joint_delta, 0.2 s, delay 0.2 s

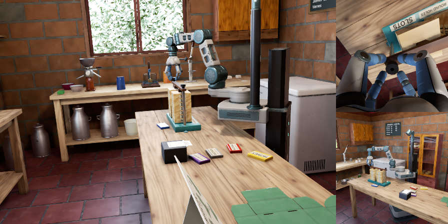R joints 2 17 16 86 -1 78 -76, 599 -131 305, 0 0 -100, 52 86 1, 44, tips 0 -31 157, 32 0 157, 0 32 157, -32 0 157. Torso joints 594. Base. Camera -449 1860 567, 48 -85 -22, -88 -48 -5

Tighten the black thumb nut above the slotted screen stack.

R571396488515508495010501t500500500i500500500m500500500r500500500 B500500500
